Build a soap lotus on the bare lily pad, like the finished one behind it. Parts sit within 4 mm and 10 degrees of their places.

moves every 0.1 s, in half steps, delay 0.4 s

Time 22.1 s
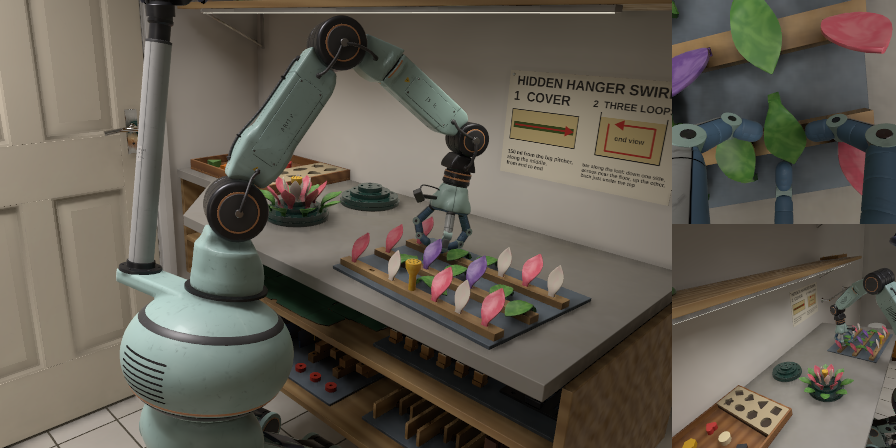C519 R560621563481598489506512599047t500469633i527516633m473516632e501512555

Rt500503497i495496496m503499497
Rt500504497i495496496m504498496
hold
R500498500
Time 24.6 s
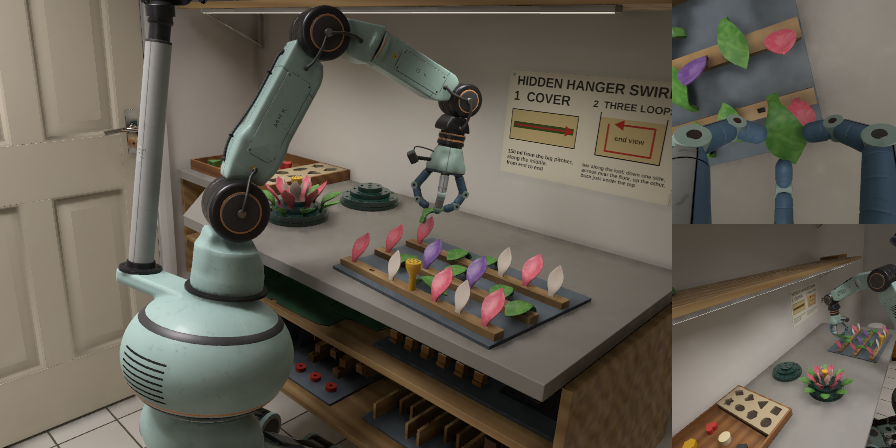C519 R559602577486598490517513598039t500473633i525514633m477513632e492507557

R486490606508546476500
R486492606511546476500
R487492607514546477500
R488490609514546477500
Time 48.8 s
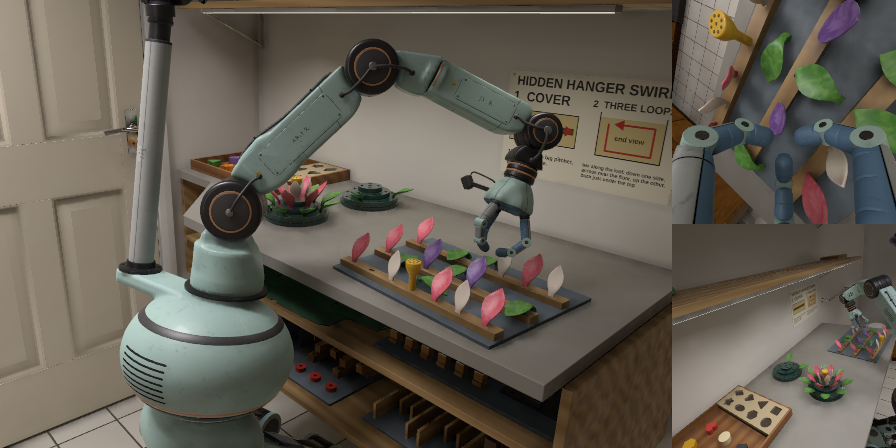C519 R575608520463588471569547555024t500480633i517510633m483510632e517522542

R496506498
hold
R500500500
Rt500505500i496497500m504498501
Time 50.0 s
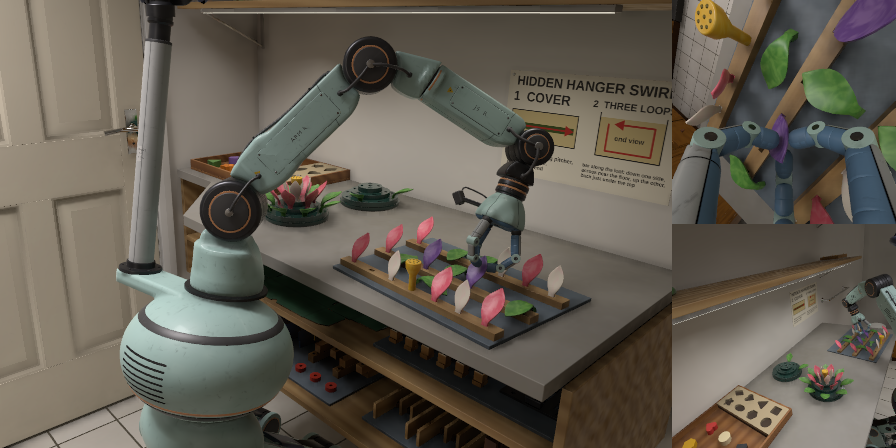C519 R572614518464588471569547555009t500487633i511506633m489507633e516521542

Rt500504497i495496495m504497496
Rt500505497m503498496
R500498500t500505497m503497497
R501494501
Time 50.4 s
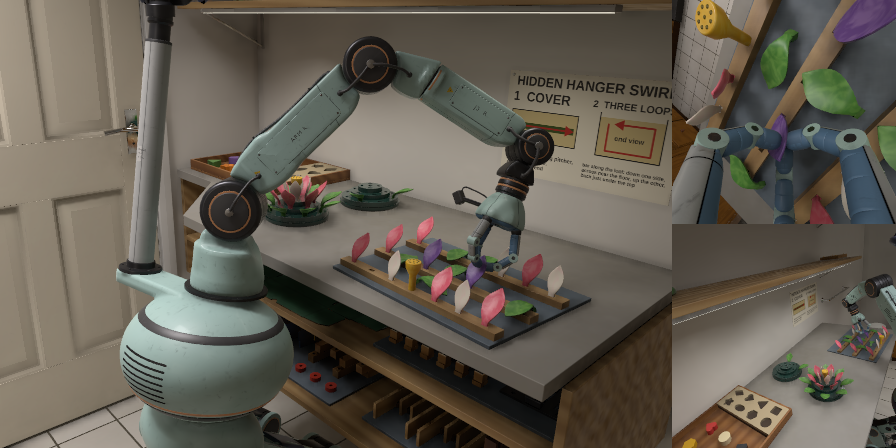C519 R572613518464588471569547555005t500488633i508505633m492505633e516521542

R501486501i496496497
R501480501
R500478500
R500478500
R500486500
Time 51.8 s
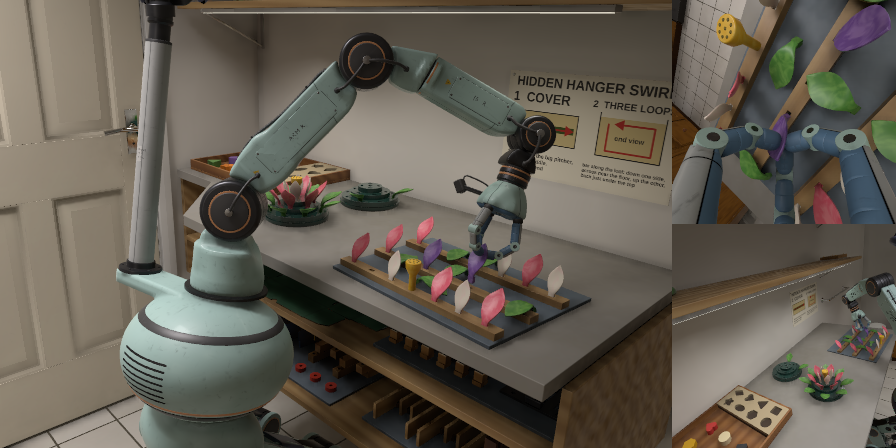C519 R572607518463588471569547555003t500488633i507505632m493505632e515520542

R535502465491496508500
R531508469491496505500
R519512477494498503500
R508514485
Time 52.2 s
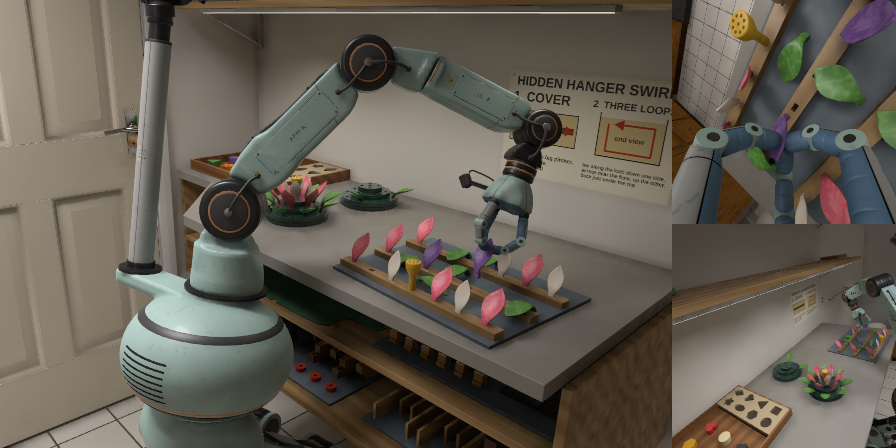C519 R575604515462587469569549554003t500488633i507505632m493505632e516520541

R503514492
hold
Rt500506496i498495497m501496498
R500500500
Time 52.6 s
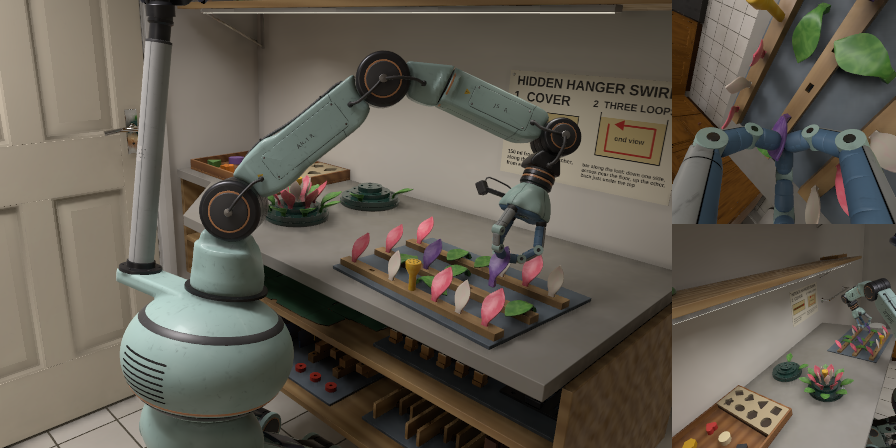C519 R581606508460584464566554553003t500488633i507505632m492505632e523528539

hold
hold
R500504497
R502508496500498500500
R502510496
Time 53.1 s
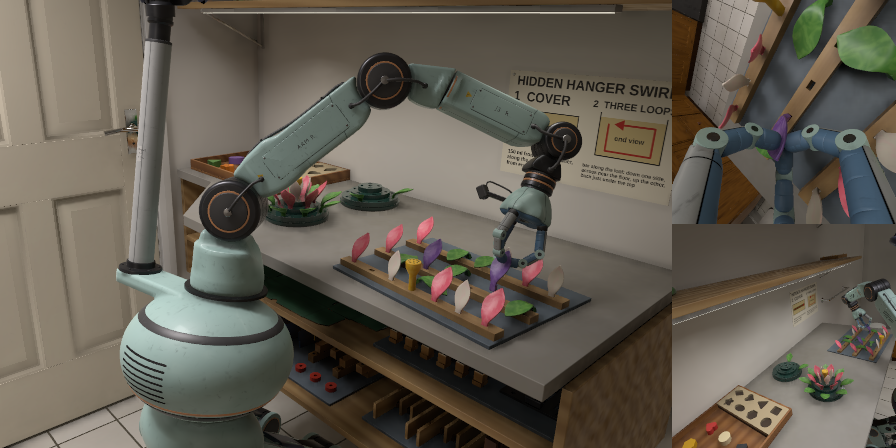C519 R581608508460584464566554553004t500488633i507505632m492505632e523528539

R500510497
R500508497
R502508496
R502508496
R500508497
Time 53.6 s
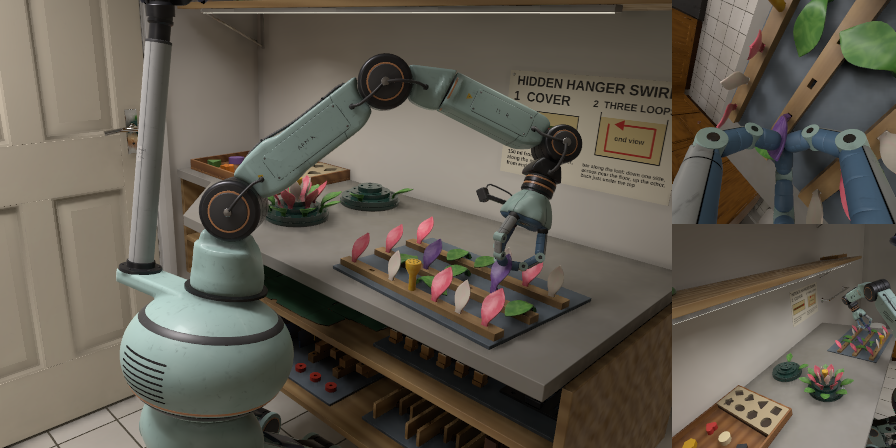C519 R581609507460584463565554553004t500488633i507505632m492505632e524528538

R500508500
R500508500
R500510500
R499510501
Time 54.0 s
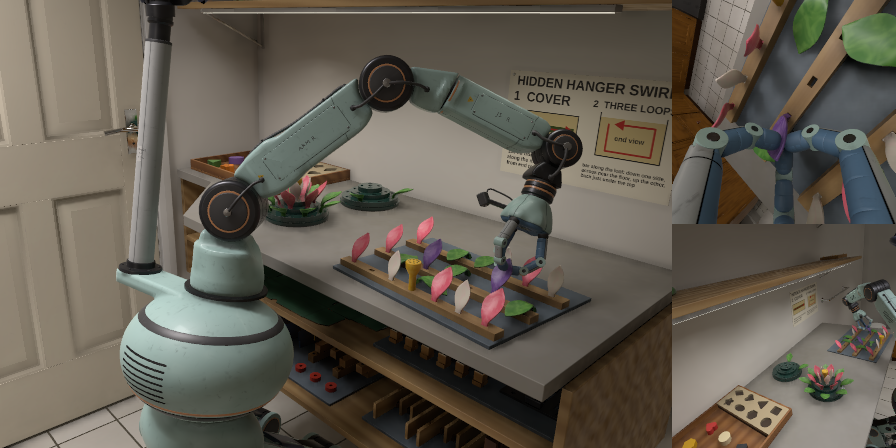C519 R581611506460584463565554553004t500488633i507505632m492505632e524529538

R499510501
R500510500
R500508500
R500498500
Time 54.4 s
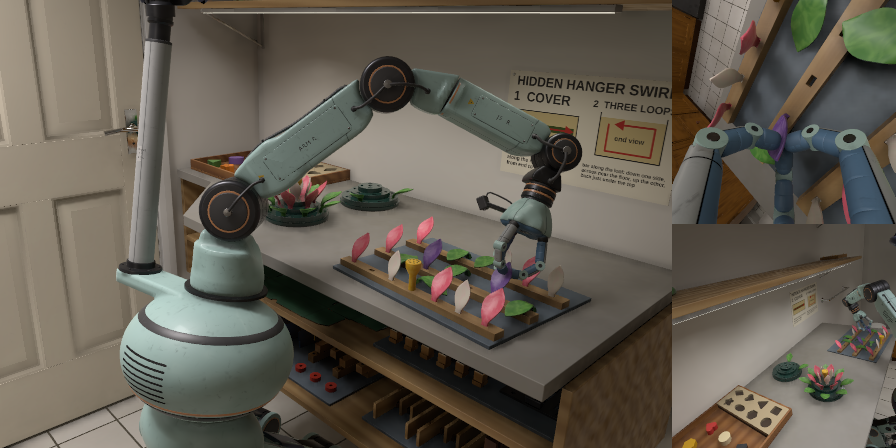C519 R581613506460584463565554553004t500488633i507505632m492505632e525530538

hold
hold
hold
Rt500507495i499495498
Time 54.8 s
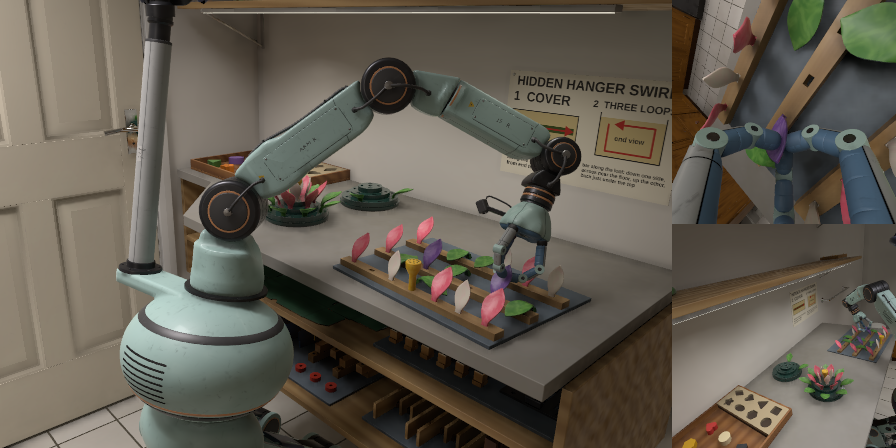C519 R581614507460584463565554553004t500488633i507505632m492505632e525530538

hold
Rt500503498i499498499m501498499
Rt500500501i499500500m500499500
R499500499t500498500i502501500m498501500
Rt500497500i503502500m497502500
hold
Rt500499500i503501500m498501500
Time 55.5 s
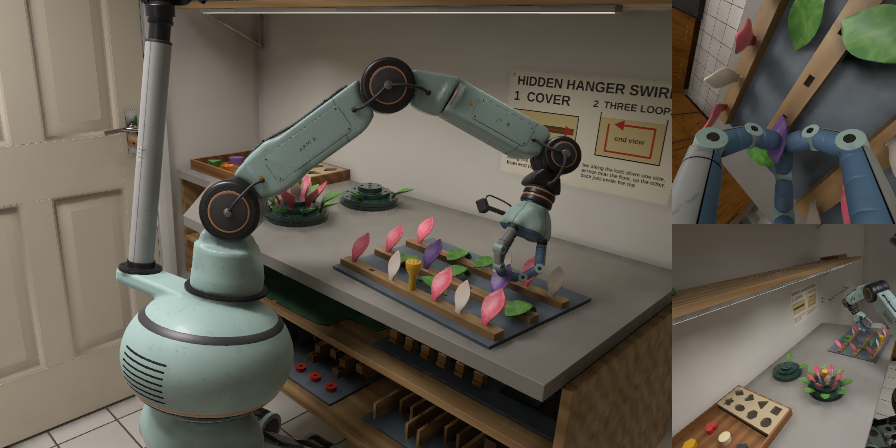C519 R581614507460584463565554553004t500488633i507505632m492505632e525530538

Rt500501500
R500498500i502500500
hold
R501494501
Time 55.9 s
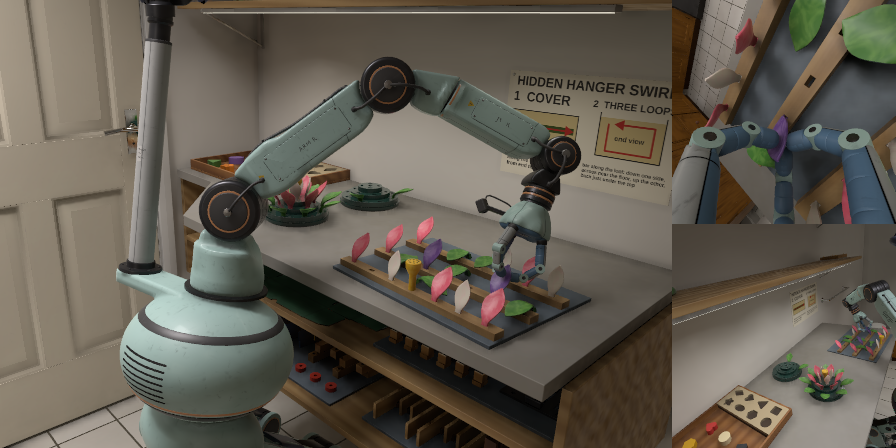C519 R581614506460584463565554553009t500485633i509506632m490506632e525530538

R504490504
R508484509
R509478510
R511474512
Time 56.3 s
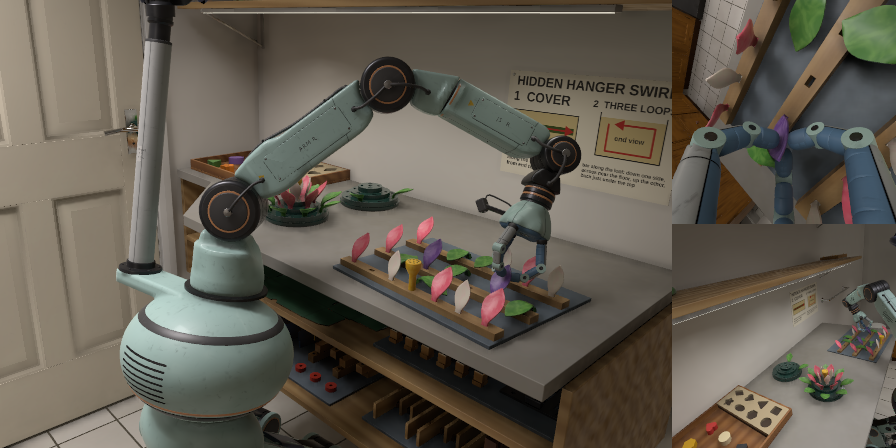C519 R581614506460584463565554553011t500486633i511507632m489506632e525530538

R508474514499504499500
R501476518497510494500
R491482522495522486500t500488500i510506500m490506500
R479490522491538476500t500482501i516509500m484509500
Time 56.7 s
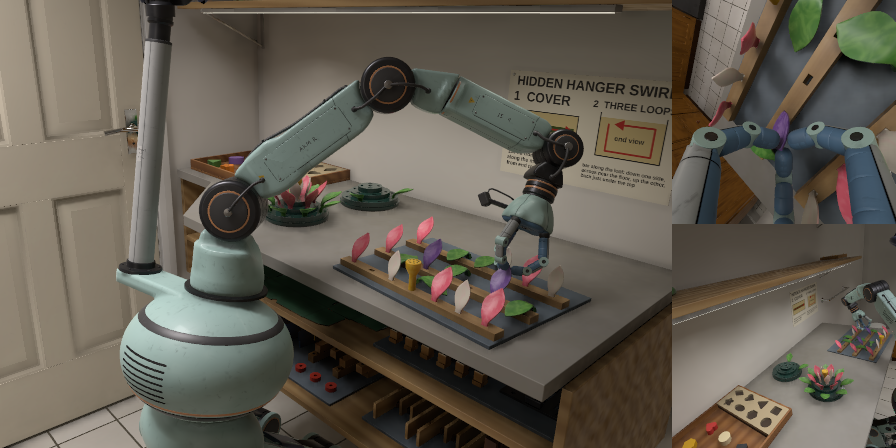C519 R582610508460584463565554553011t500486633i511507632m489506632e525530538

R474496522490550468500
R472498520490560463500
R474500516492566461500
R475500515493570463500t500499499m499501500
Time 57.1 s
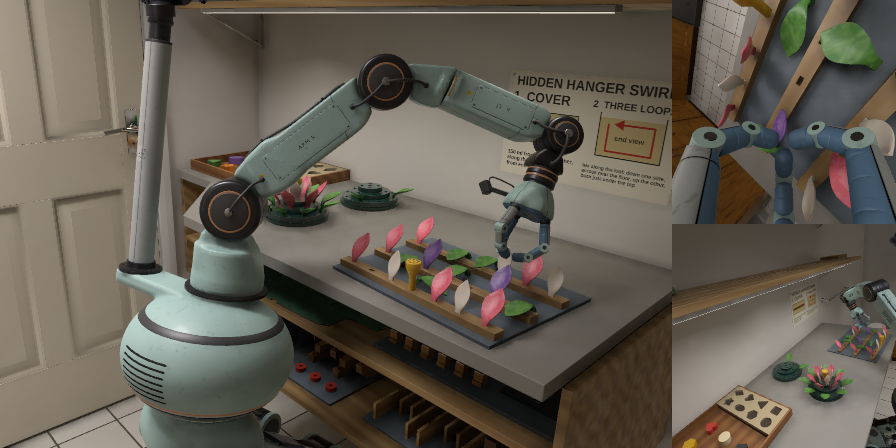C519 R583605512462585465572551546016t500483633i513508632m487507632e523528540

R480498513497572464500
R481498512499572466500t500500499
R478498512500574467500
R480500513503574470500
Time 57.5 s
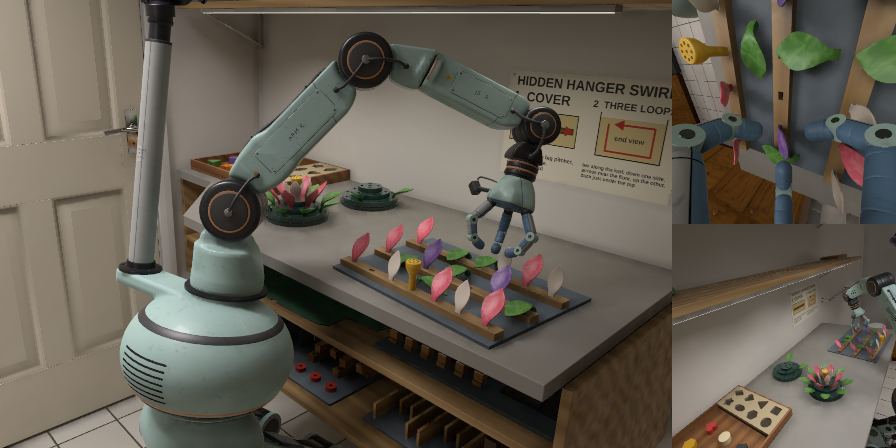C519 R576605517473593474596527499047t500468634i527515632m473515633e511516541

R481500512505574473500
R481500512507574475500
R478500512509574478500
R477500513512576478500
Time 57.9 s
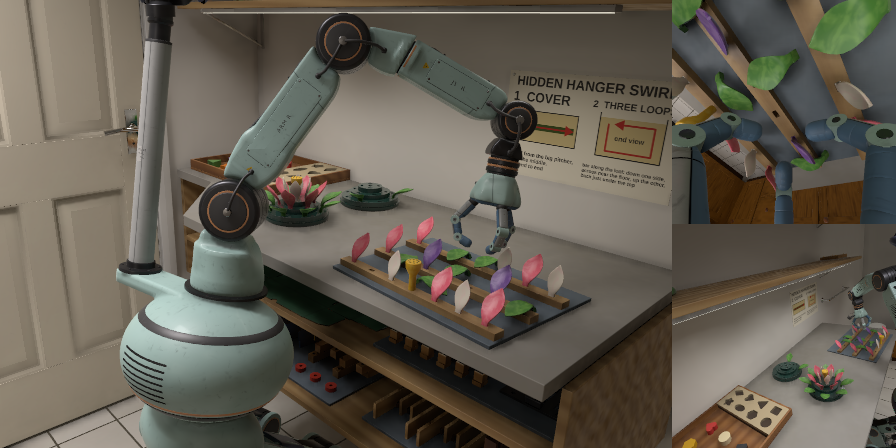C519 R573605520484597483588506453047t500468633i527516633m473516633e503510541

R477500516515574481500
R474500519516572482500
R469502520516566485500
R469506520513552491500
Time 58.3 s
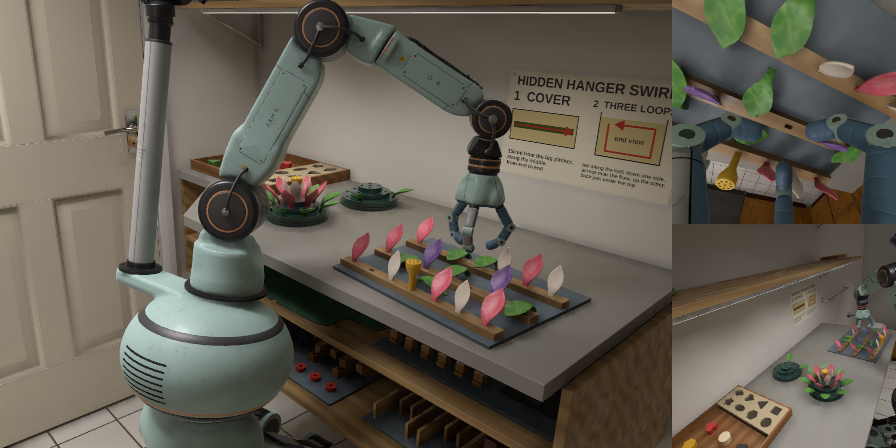C519 R569605523496600493549496413047t500468633i527516633m473516633e494505541

R478516517512536495500
R490526512506518497500
R498530507501508499500
R501524504
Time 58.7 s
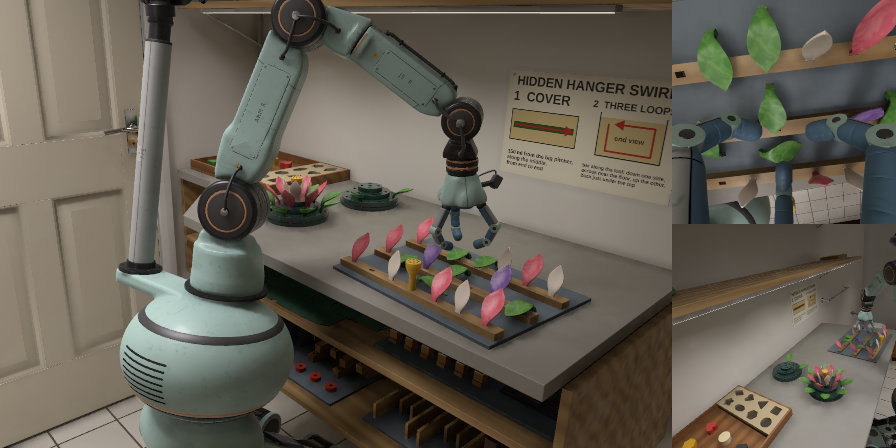C519 R563605527509600503496503400047t500468633i527516633m473516633e483501543

R501514501
R500506500
hold
hold
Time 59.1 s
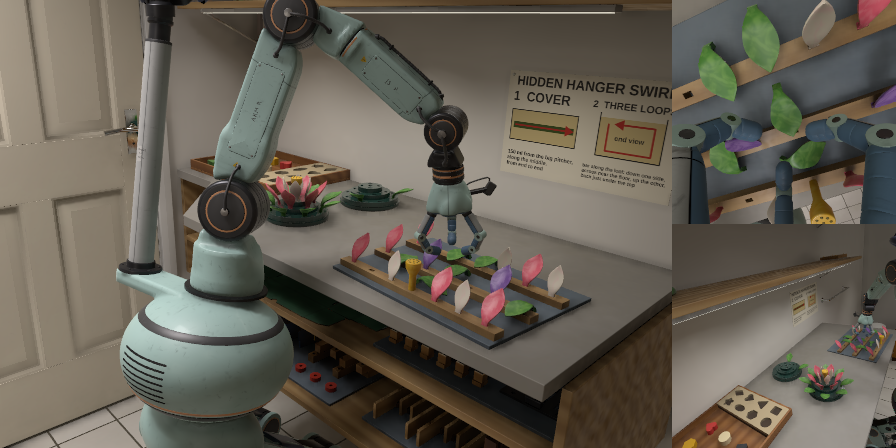C519 R561611530513599506478509403047t500468633i527516633m473516633e482501543

R503514500500500497500
R504526499499500496500
R506530500497498497500
R504526502
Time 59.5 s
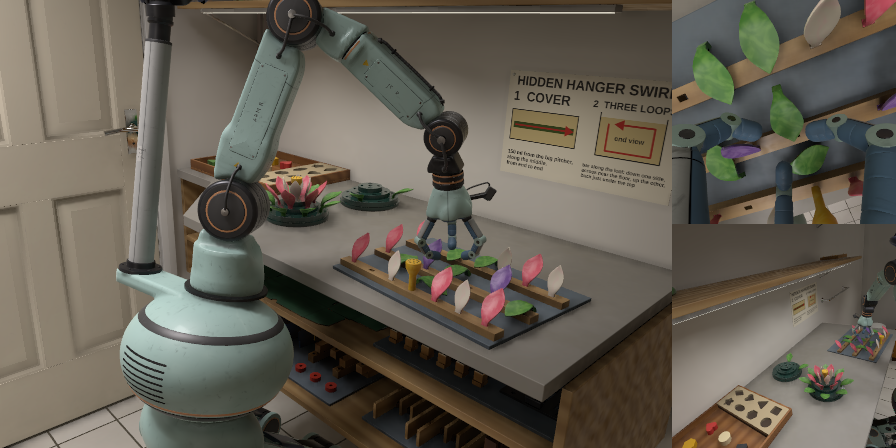C519 R561612530513599506478509403047t500468633i527516633m473516633e483501543

R501522501
R503518500
R503512500
R501508501
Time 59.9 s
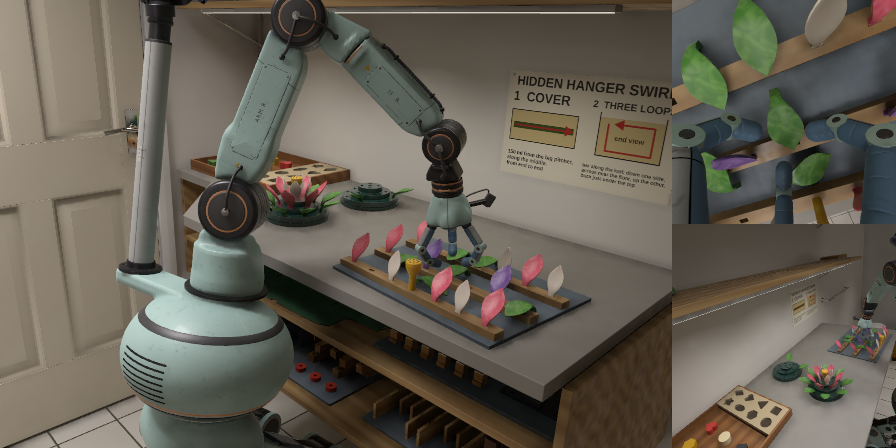C519 R562616530515599505479508403047t500468633i527516633m473516633e485502543

hold
hold
Rt500505500i495497500m505497500
Rt500511500i490495500m509495500
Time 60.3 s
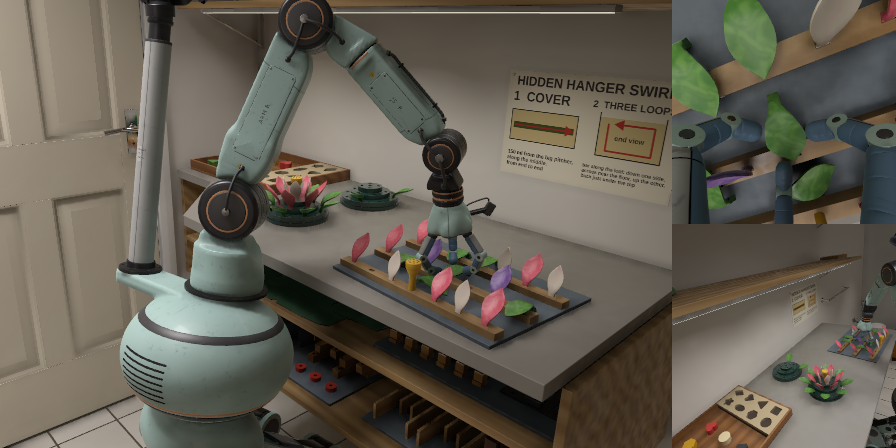C519 R562620530515599505479508403047t500468633i527516632m473516633e488503543

Ri491495500m506497500
Rt500501499i498499499m502499499
Rt500502497i495497496m505497496
Rm506497495
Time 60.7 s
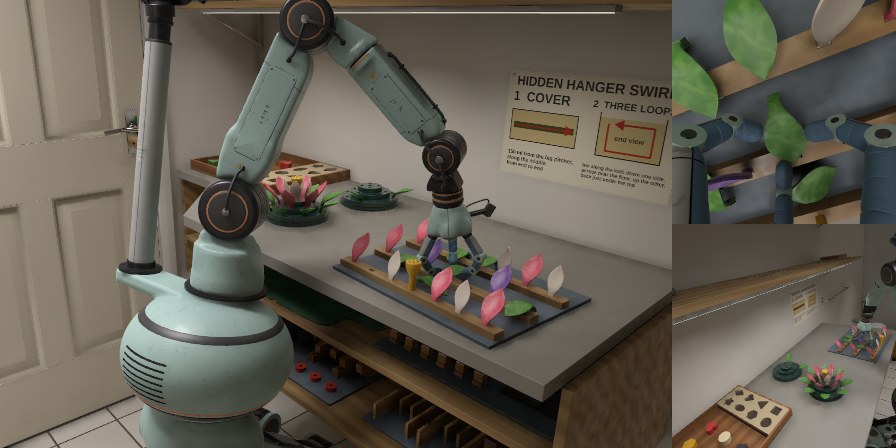C519 R562621530515599505479508403040t500472633i525514633m475514633e488503543

Rm505498496
R500496500i496498497m504499497
R500492500t500501500m504499498
R500484500
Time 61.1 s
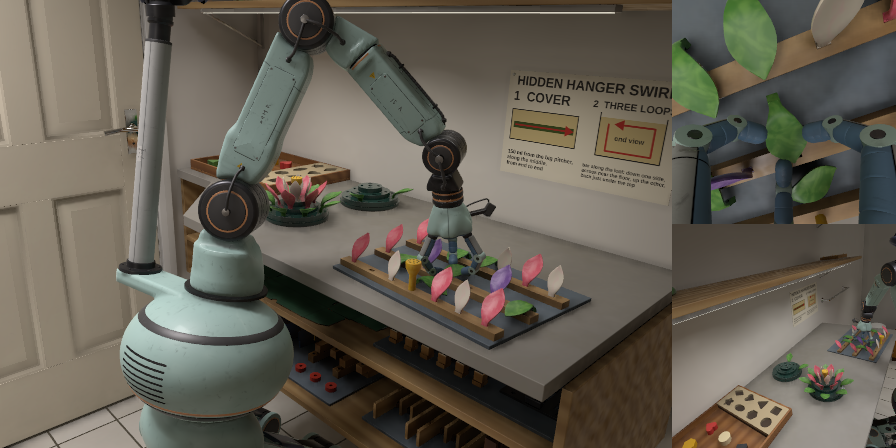C519 R562621530515599505479508403039t500474632i524514633m476514633e488503543

R500478500
R500470500
R500468500
R499480499
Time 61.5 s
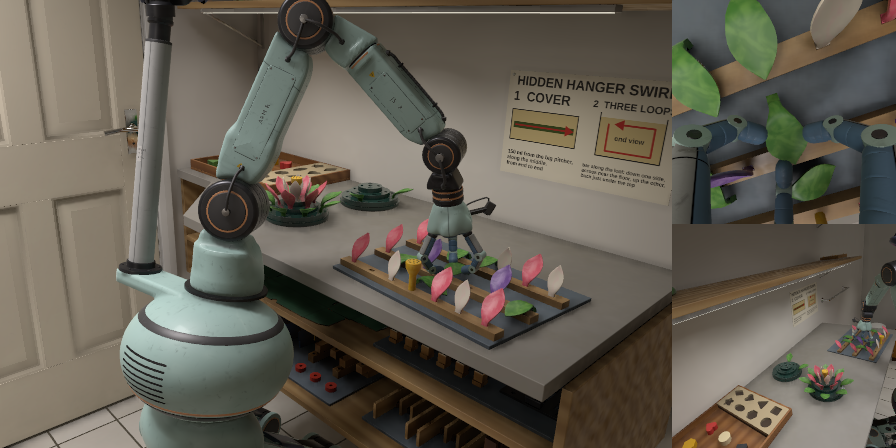C519 R562620530515599505479508402039t500474632i524514633m476514632e487503543

hold
hold
hold
R500486500
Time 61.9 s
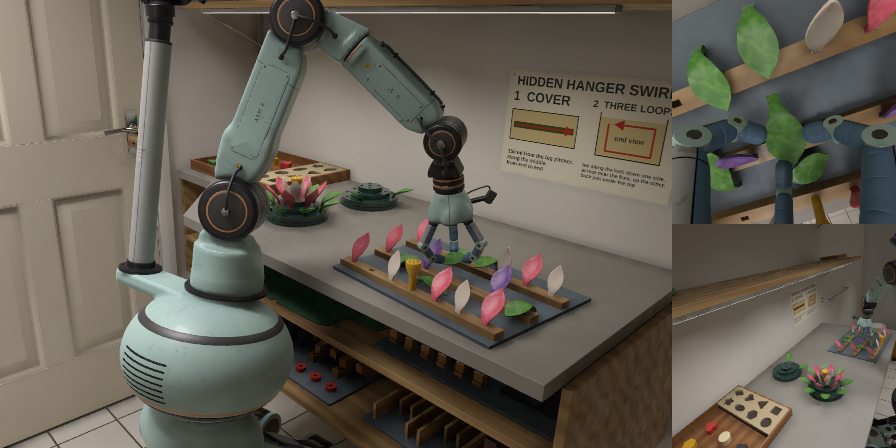C519 R562613530515599505479508402039t500473632i524514633m476514632e483501543

R500472503
R498464513
R495462527500498500500
R489462551496492498500
R483468576493486498500
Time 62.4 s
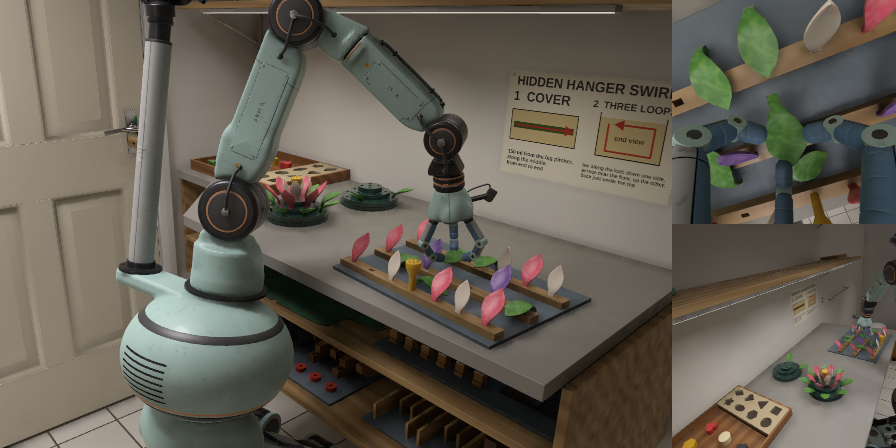C519 R562612530515599505479508402039t500473632i524514633m476514632e483501543

R478472597490476498500
R474476608486468497500m505500499
R473480615483462496500
R474484614482458498500t500502500i495497497m506499498
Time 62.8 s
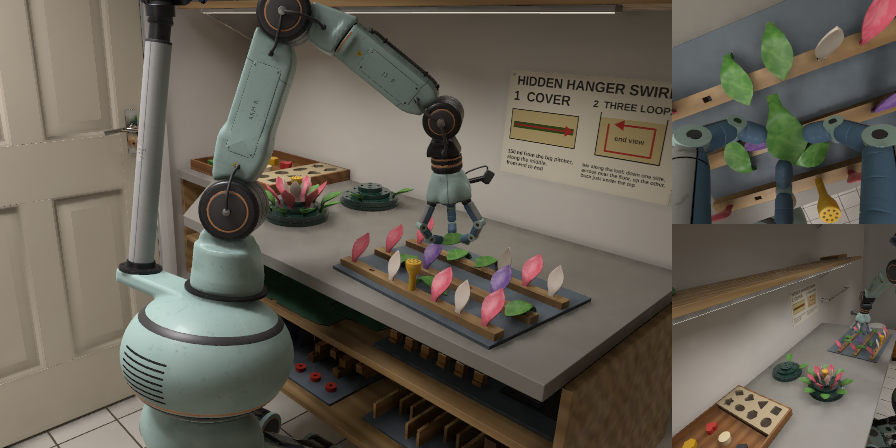C519 R561604536516599504482507402039t500473632i524514633m476514632e476499545

R475486615483458499500
R474490616482458501500i494498497
R473494615480458502500t500502499
R475496615480458502500
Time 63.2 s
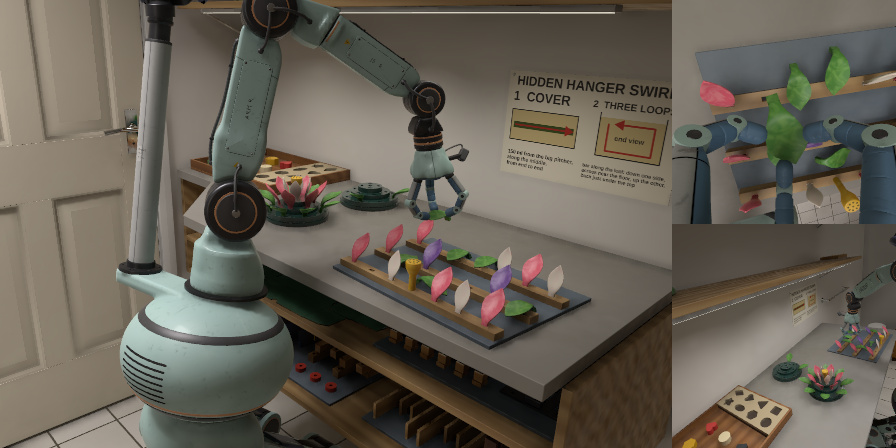C519 R556599559518598497504496400040t500474632i525514633m476515633e468498547

R475500615481458503500
R472502618481458503500
R472504621480458505500i493497496m505498497
R474506619479458506500
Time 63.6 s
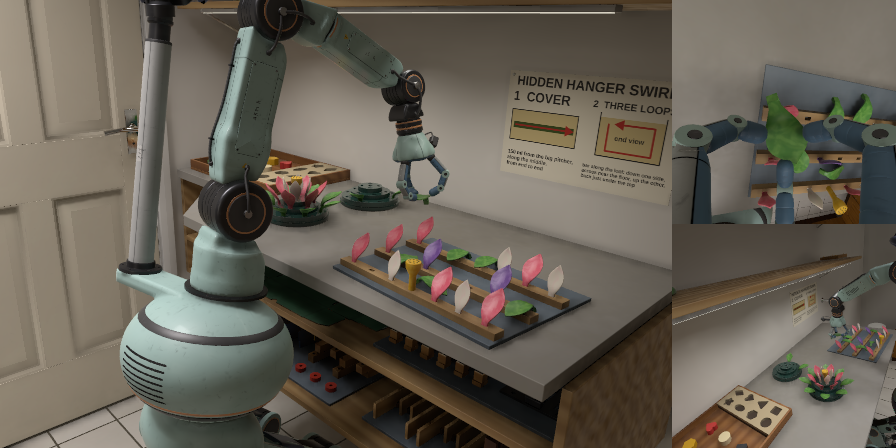C519 R550596584520597488535481408039t500474633i525514633m477515633e470499551

R475510618479458506500
R474514616479460506500
R473520615481468506500
R476522607487476507500
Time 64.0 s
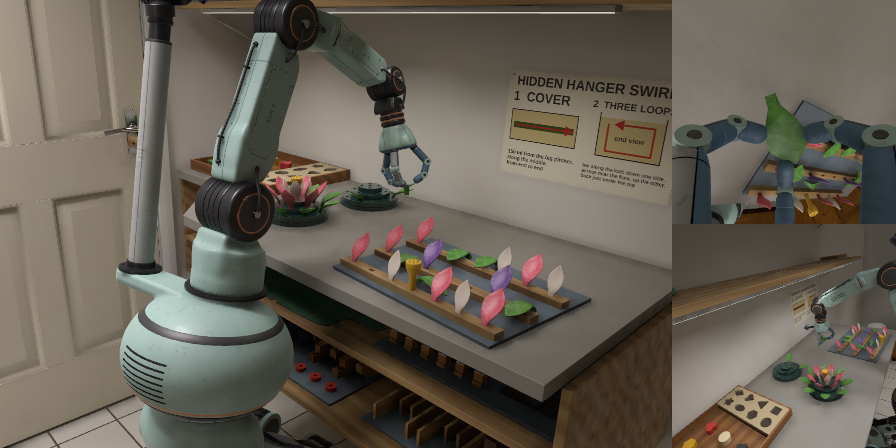C519 R544596610523595479562469428039t500473633i525515633m477515632e477503562

R481524586493484504500
R486526559499492501500
R493530534i495496497m503499499
R496534517i496496498m502499500
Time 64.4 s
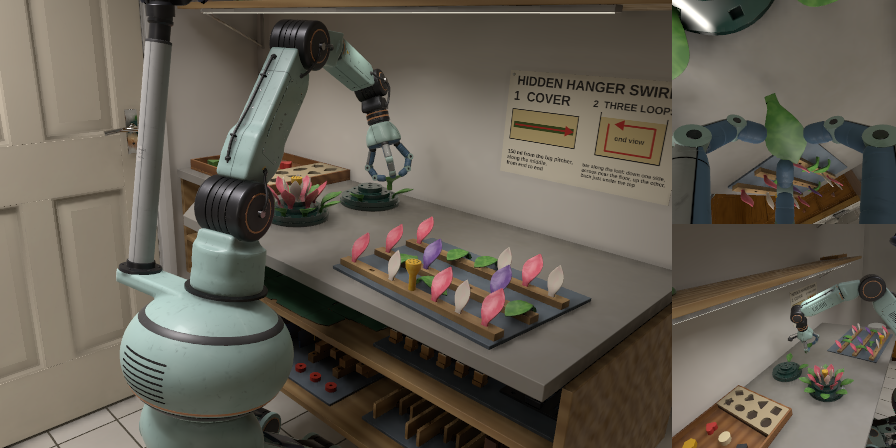C519 R539599635526592471581463455039t500473633i524515632m477514632e482515581

R498528507500500500500
R501516501i495496497
R501506499
hold
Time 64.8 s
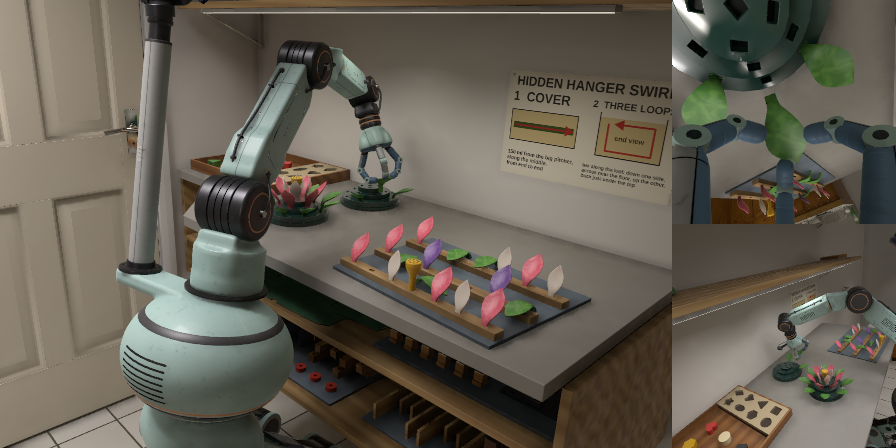C519 R536606650526592469585463462039t500473633i524515632m478514632e484525593

hold
hold
R499502499504502499500
R496506498510508499500
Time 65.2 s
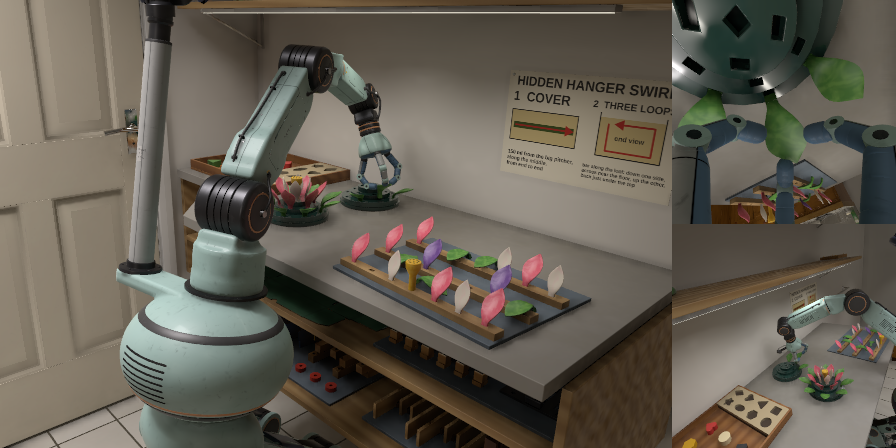C519 R536609650526592469585463463039t500473633i524515632m477514632e484526594

R497508497511510500500
R500508497
R500508497
R502508496
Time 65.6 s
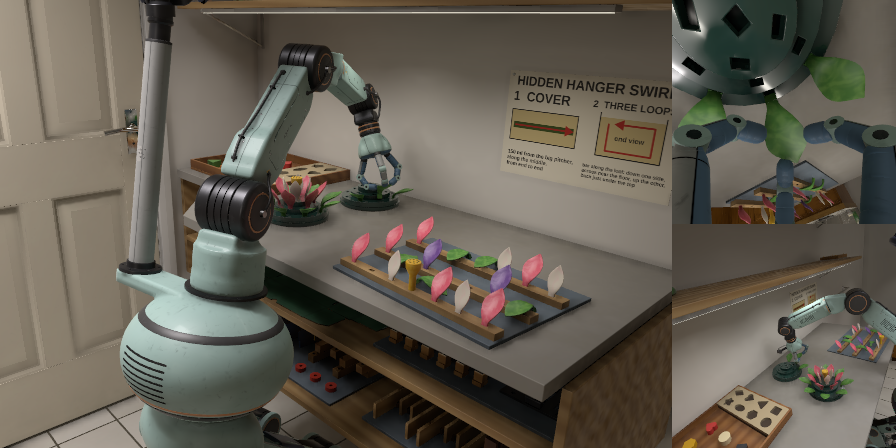C519 R535609650526592471584464460039t500473633i524515632m477514632e484525593

R502508496
R500508500i495495497
R499508501
R499508501
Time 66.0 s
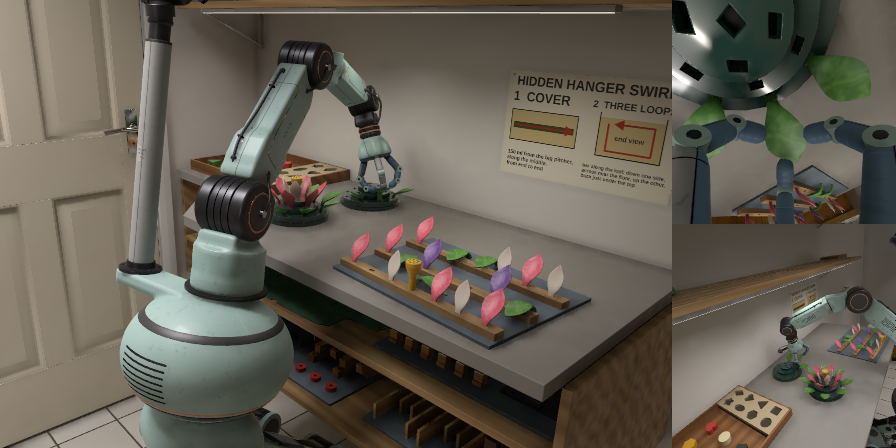C519 R535611649525593474583466456039t500473633i524515632m477514632e484524592

R500510500
R501512501
R501510501
R500508500
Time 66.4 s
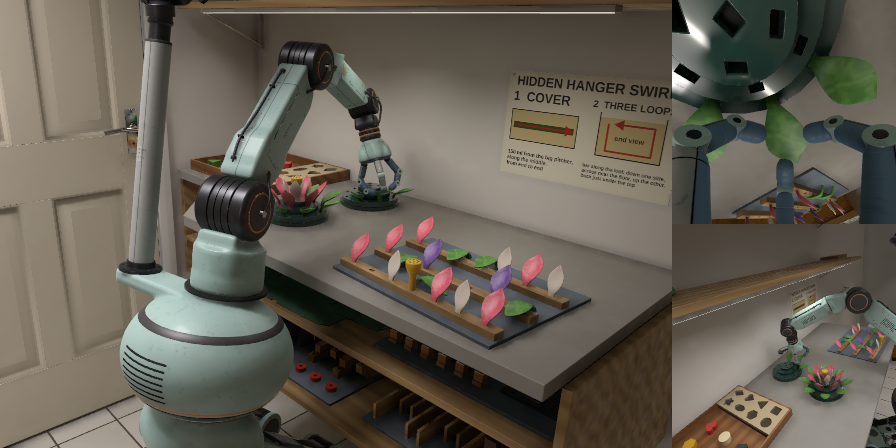C519 R535613649525593474583466456039t500473633i525514632m477514632e484524592

R500506500
R499504501
R500500500i494496497m504498498
hold
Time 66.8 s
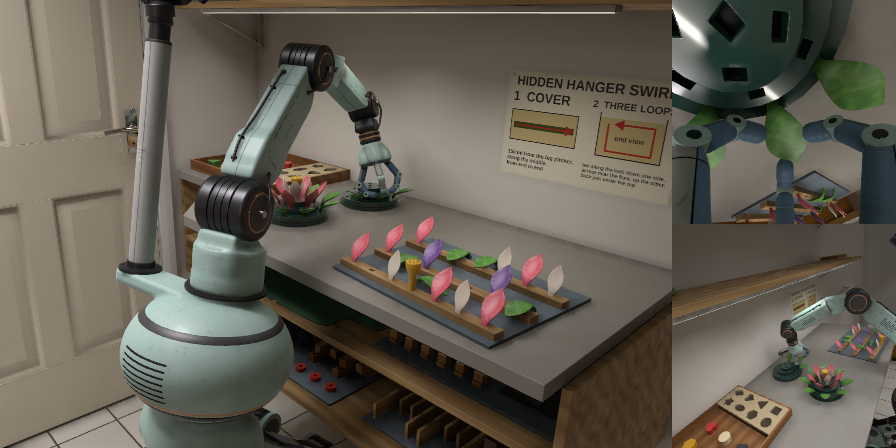C519 R535615649525593474583466456039t500473633i525514632m477515633e485525593

hold
Ri494497497
hold
hold
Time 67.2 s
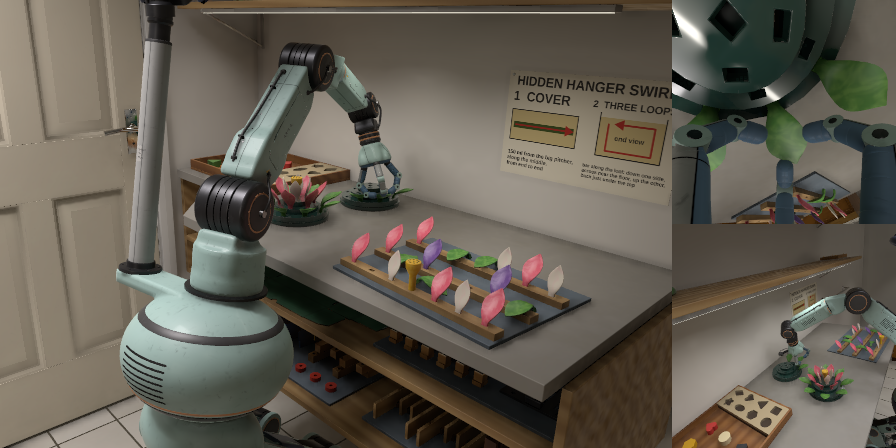C519 R535615649525593474583466456039t500474632i525514632m476515633e485525593

Rt500501499i497499498m502499499
R501500501t500499500i499500500m501500500
Rt500498500i502501500m498501500
Rt500496500i504502502m496502501
R500500500
Rt500497501i502501501
Rt500498501i500501500m498500500
hold
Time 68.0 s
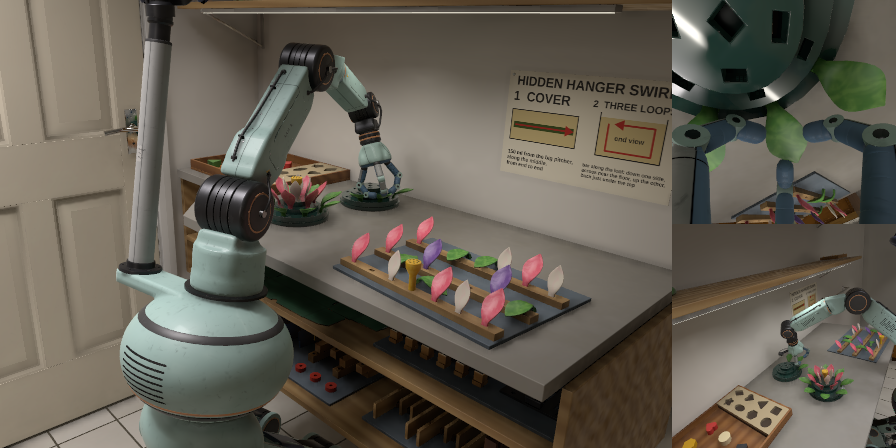C519 R535615649525593474583466456043t500471632i527515633m475516633e485525593

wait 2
R500498500
R501494501
R498488504
R494482505
R494478505
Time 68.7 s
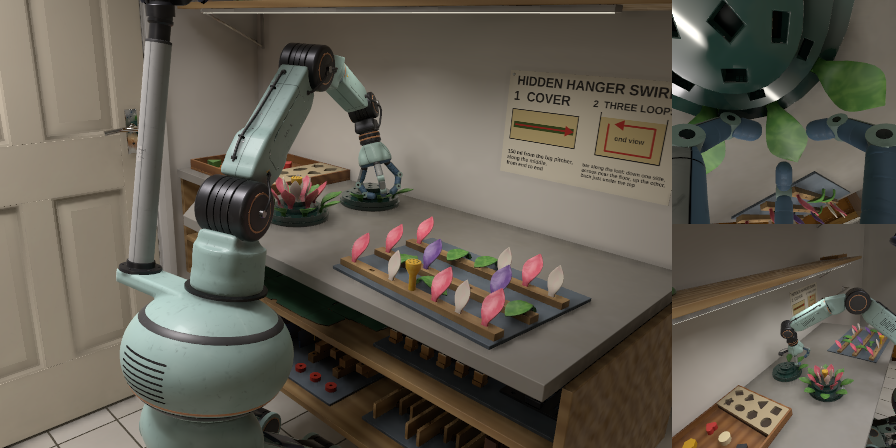C519 R535615649525593474583466456049t500468633i528516634m472516633e485525593

R494476505
R496476501
R500478492
R508480476499498501500t500512499i490494499m510494499
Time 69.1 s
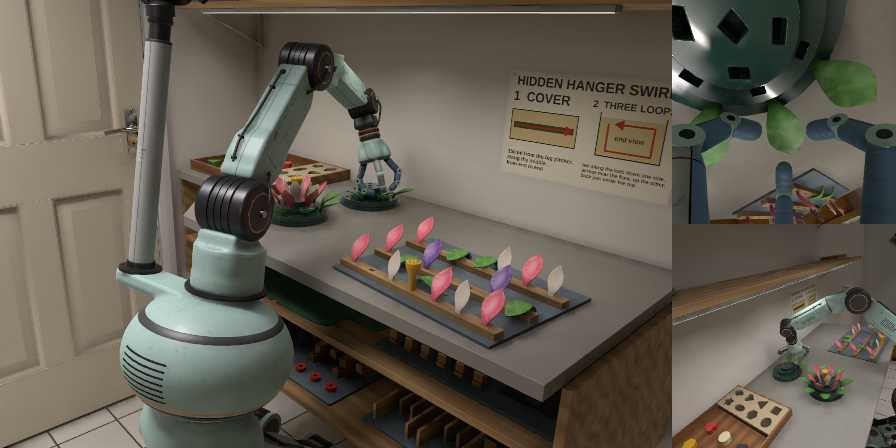C519 R535612650525593474583466456049t500468633i528516634m472516633e484524592

R516484458
R525488436498494507500t500507499i494497499m507496499
R536490412495488513500t500503500i496498499m504498500
R544492394495482518500t500501499i497498498m502499499
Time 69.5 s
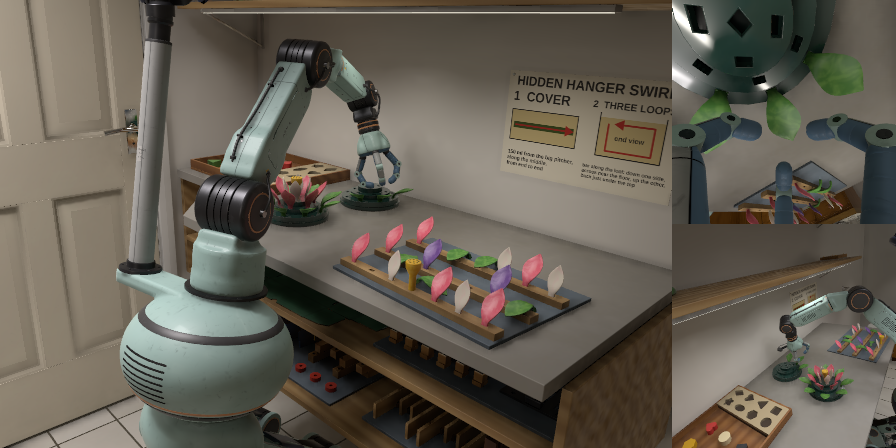C519 R534607649525593474583466456048t500468633i528516634m472516633e483523591

R549492387493476522500t500502500i498499500m502499500
R549492387493472525500t500500499i498499499m503499499
R547494389495472527500t500499500i501500500m500500501
R547496389495472527500t500501500i497498499m502499499
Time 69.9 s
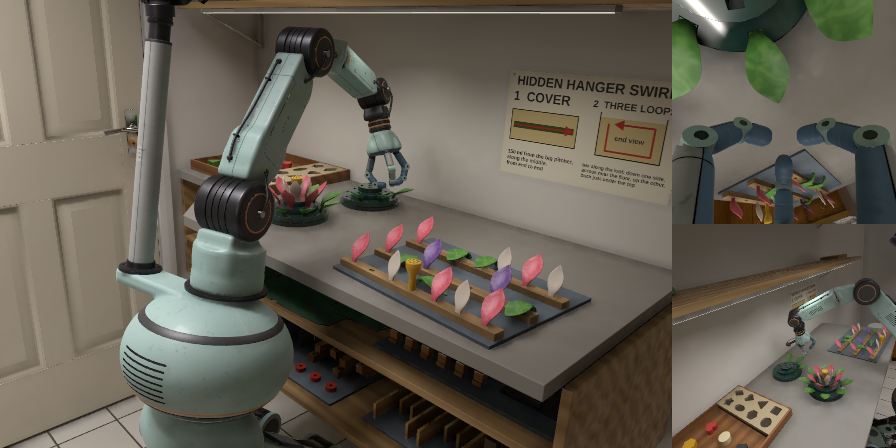C519 R541605633520594473588471463027t500479633i519511633m481511633e484517582

R549496387495472527500t500499501i501500501m500500501
R549494387497472527500t500502499i498499499m503498498
R547494389499470525500t500500501i501501501m499500501
R547496389499470525500
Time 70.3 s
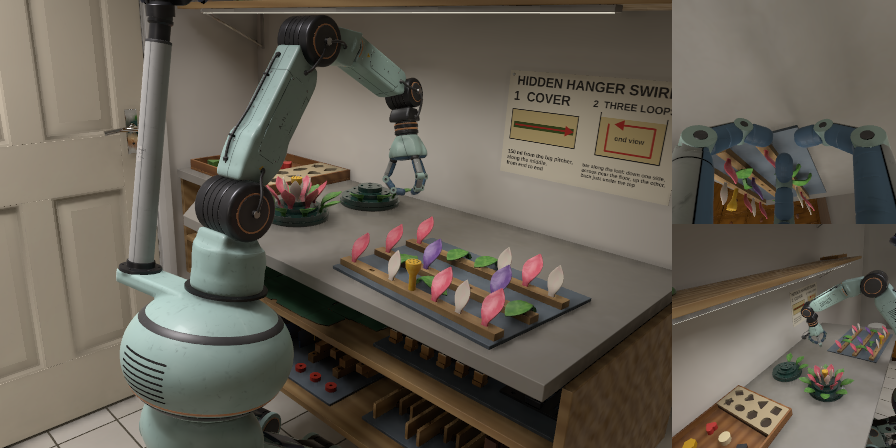C519 R551603608508596473598487483025t500479632i517510632m483510632e487511571

R548496390500472527500t500500501
R550496389500472527500
R549496387502472526500
R549496387503472527500
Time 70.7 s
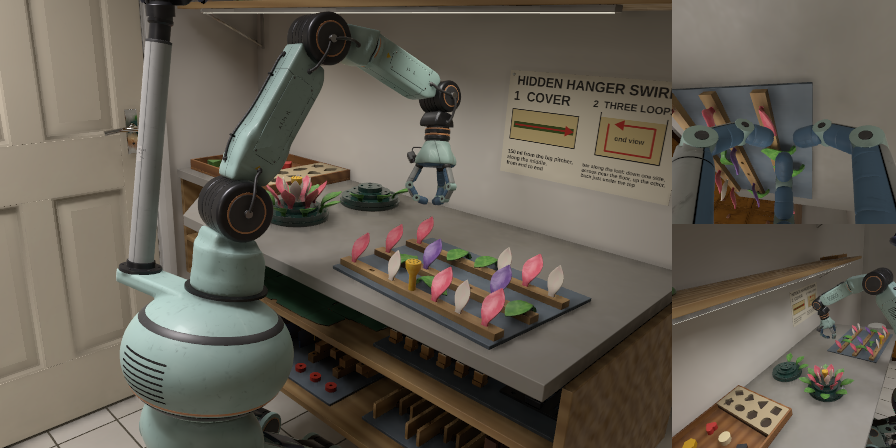C519 R560602584494596473600507505023t500480632i517509632m484509632e492510563

R549496387503470527500
R549496387505470526500
R547496386506472527500
R546498387506476524500
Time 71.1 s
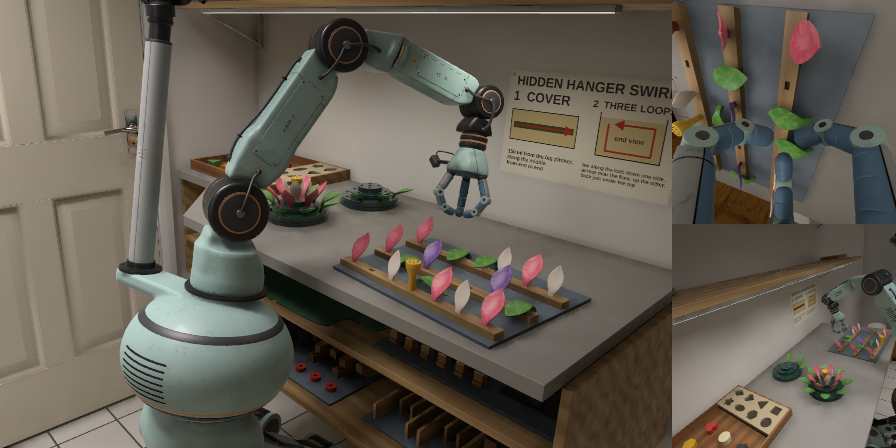C519 R571601559481594472593526526024t500480633i517510633m483510633e501513557

R544500391505480517500
R535502405502486511500
R524506426501494507500
R512512448500498503500
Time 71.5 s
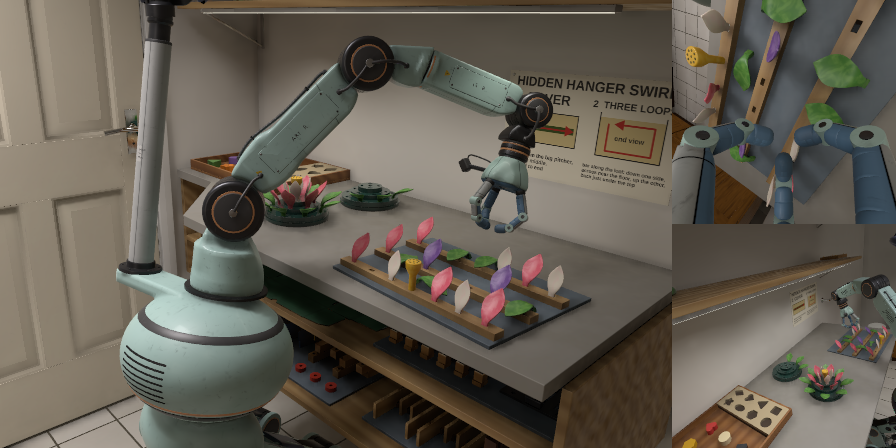C519 R582600530466590472576543548024t500480633i517510633m483510633e518524546

R499518466
R492520480
R493514490
R494508497
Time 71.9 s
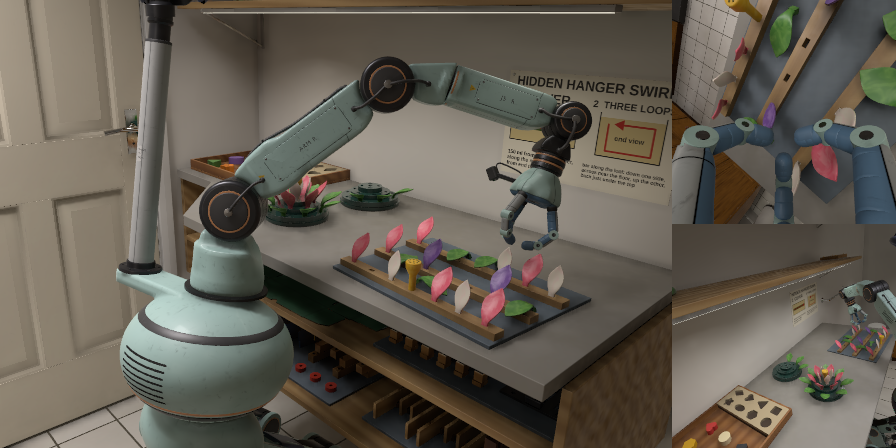C519 R587601514463588472570547553024t500480633i517510633m483510633e525530539

R497504500
hold
R500500500
hold
